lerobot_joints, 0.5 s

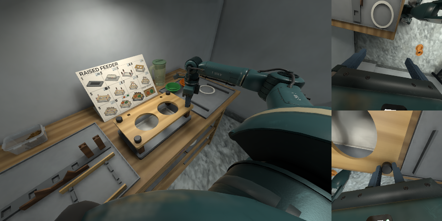R joints 70 69 -72 89 -97 89 -16, 463 -437 123, 0 0 -100, 56 -83 0, 30. L joints 110 104 -81 132 105 -114 131, 242 413 278, 1 0 -100, -98 -18 -1, 110. Torso joints 401. Base. Head -34 42. Camera 99 -47 536, 62 -41 -67, -56 -83 0
{"right_j1.pos": 70.3, "right_j2.pos": 69.3, "right_j3.pos": -72.5, "right_j4.pos": 88.6, "right_j5.pos": -97.0, "right_j6.pos": 88.8, "right_j7.pos": -15.7, "right_grip.pos": 27, "left_j1.pos": 109.9, "left_j2.pos": 104.0, "left_j3.pos": -81.4, "left_j4.pos": 131.6, "left_j5.pos": 105.5, "left_j6.pos": -113.5, "left_j7.pos": 130.6, "left_grip.pos": 100, "t1.pos": 401.1, "forward.pos": 0.0, "left.pos": 0.0, "turn_left.pos": 0.0, "pan.pos": -33.8, "tilt.pos": 42.0}

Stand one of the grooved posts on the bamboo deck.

{"right_j1.pos": 70.3, "right_j2.pos": 69.3, "right_j3.pos": -72.1, "right_j4.pos": 88.7, "right_j5.pos": -97.0, "right_j6.pos": 89.2, "right_j7.pos": -10.2, "right_grip.pos": 40, "left_j1.pos": 109.9, "left_j2.pos": 104.0, "left_j3.pos": -81.4, "left_j4.pos": 131.6, "left_j5.pos": 105.5, "left_j6.pos": -113.5, "left_j7.pos": 130.6, "left_grip.pos": 100, "t1.pos": 401.1, "forward.pos": -0.1, "left.pos": 0.1, "turn_left.pos": 0.0, "pan.pos": -33.8, "tilt.pos": 42.0}
